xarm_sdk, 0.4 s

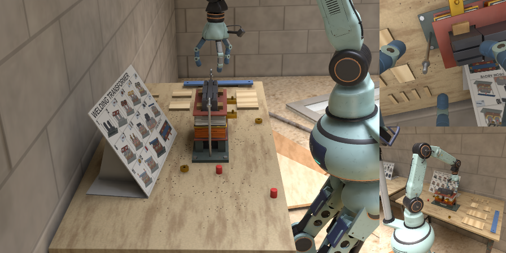R 383 -203 249, 4 4 -100, 81 59 5, 99, tips 0 -58 147, 50 29 147, -50 29 147. Base. Camera 632 1452 802, -8 -90 -43, -99 11 -4
arm.set_servo_cartesian([382.6, -202.9, 248.6, 176.9, -0.6, 126.0])
arm.set_gripper_position(593)
arm.move_thumb(0.0, -57.9, 146.9)
arm.move_index(49.7, 28.7, 146.8)
arm.move_middle(-49.8, 28.7, 147.2)
base.move(0.0, 0.0, 0.0)

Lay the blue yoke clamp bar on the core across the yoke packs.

arm.set_servo_cartesian([331.4, -312.0, 231.2, 177.8, -0.6, 89.9])
arm.set_gripper_position(602)
arm.move_thumb(0.0, -58.4, 146.9)
arm.move_index(50.5, 29.1, 146.7)
arm.move_middle(-50.6, 29.1, 147.1)
